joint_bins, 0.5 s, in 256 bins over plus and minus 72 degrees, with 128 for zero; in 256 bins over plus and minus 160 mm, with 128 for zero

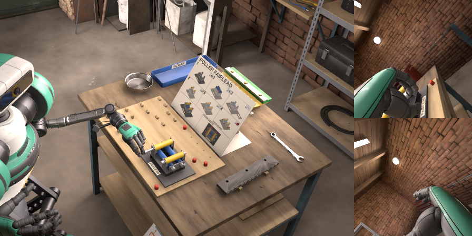R joints 24 36 62 140 80 -83 88, 317 -368 574, 64 76 12, 75 -65 11, 96, tips 15 -12 123, 21 106 124, 4 106 125, -13 107 122, -28 104 102. L joints -13 18 27 111 91 -62 -78, 435 294 87, 55 -33 -77, -50 61 -62, 24, tips 15 -27 124, 24 -66 125, 6 -66 125, -10 -40 66, -21 -39 60. Torso joints 300. Base. Camera 645 -966 1417, -4 75 -66, 99 12 8

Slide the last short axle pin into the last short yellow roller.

128 128 128 128 128 128 128 255 128 128 128 128 128 128 128 128 128 128 128 128 128 128 128 137 133 127 118 130 126 127 63 128 128 128 128 128 128 128 128 128 128 128 128 128 128 128 128 128 128 128
